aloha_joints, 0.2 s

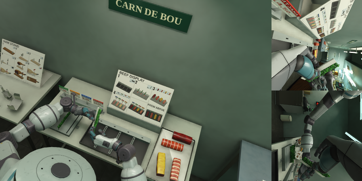R joints 32 19 -32 125 77 -48 -92, 524 154 240, 62 69 -36, -54 72 43, 24, tips 21 36 154, 30 80 154, 6 80 155. L joints 44 52 -35 88 145 -74 40, 606 217 222, -49 -79 37, -56 61 56, 1, tips 21 -45 153, 30 -64 155, 6 -67 154. Torso joints 523. Base. Camera -109 -258 1492, 63 20 -75, 41 -90 11
[0.763, 0.907, -0.608, 1.528, 2.529, -1.297, 0.700, 0.01, 0.021, -0.045, 0.153, 0.030, -0.064, 0.155, 0.006, -0.067, 0.154, 0.555, 0.330, -0.561, 2.190, 1.340, -0.842, -1.613, 0.20, 0.021, 0.036, 0.154, 0.030, 0.080, 0.154, 0.006, 0.080, 0.155, 0.523, 0.000, 0.000, 0.000]

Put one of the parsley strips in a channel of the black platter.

[0.763, 0.906, -0.608, 1.527, 2.529, -1.298, 0.699, 0.00, 0.024, -0.057, 0.150, 0.029, -0.057, 0.152, 0.006, -0.065, 0.153, 0.556, 0.326, -0.561, 2.174, 1.368, -0.836, -1.642, 0.20, 0.021, 0.036, 0.153, 0.030, 0.080, 0.154, 0.006, 0.080, 0.154, 0.523, 0.000, 0.000, 0.000]
